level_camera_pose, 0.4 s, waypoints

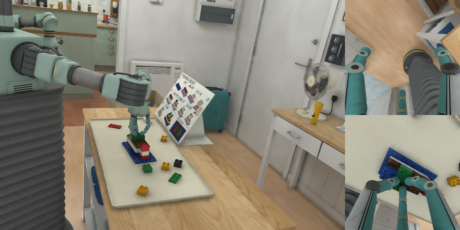R -89 558 1226, 2 100 0, 43 -1 -90, 14, tips 0 -16 146, 13 8 145, -12 8 145. L -669 419 1756, 0 100 0, 100 0 7, 142, tips 0 82 147, 71 -41 147, -71 -41 147. Base. Camera 648, 4 35 94, 99 -12 0
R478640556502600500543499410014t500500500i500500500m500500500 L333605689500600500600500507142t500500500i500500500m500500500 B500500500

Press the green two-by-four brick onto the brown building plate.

R478639556502600498544498410000t500510496i489493494m513492493
